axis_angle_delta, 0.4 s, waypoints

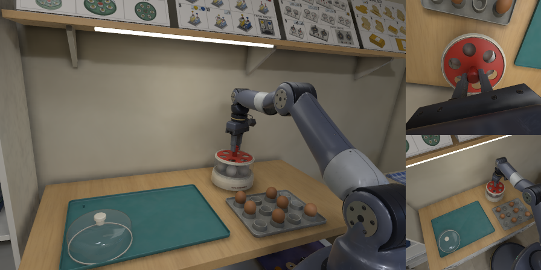R 681 -218 166, 0 0 -100, -17 99 0, 26. Base. Camera -58 563 540, 75 -60 -29, -61 -79 7

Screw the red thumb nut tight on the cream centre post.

position: 0.0 0.1 0.0; rotation: 0.00 0.00 -1.00 17.1; gripper: 3.7
base: 0.0 0.0 0.0
